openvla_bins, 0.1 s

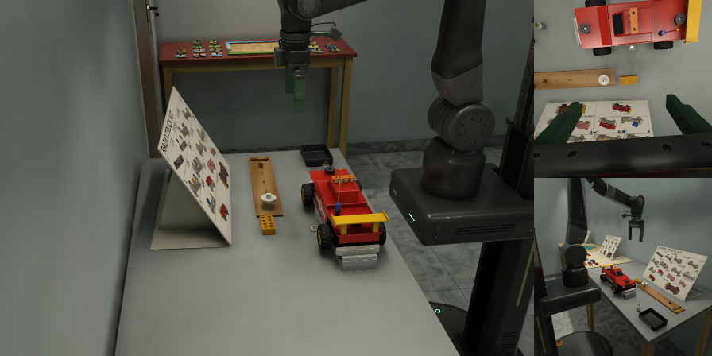R 62 -185 1279, 0 88 47, 13 46 -88, 110. Base. Camera 776, 0 -88 -47

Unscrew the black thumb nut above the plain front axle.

133 133 136 128 138 133 162 128 128 128
